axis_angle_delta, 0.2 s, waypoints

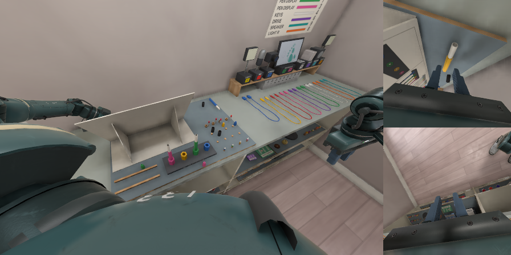R 498 -306 187, 2 -29 -96, -61 75 -24, 28. L 398 604 58, 51 -39 -77, 61 79 0, 28. Base. Head 25 46. Camera 102 34 557, 63 29 -72, 42 -91 0

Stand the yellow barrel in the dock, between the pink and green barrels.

right position: 0.1 0.0 -0.1; rotation: -0.18 -0.97 0.15 0.1
left position: 0.0 0.0 -0.1; rotation: 0.90 0.38 0.23 0.1
base: 0.0 0.0 0.0
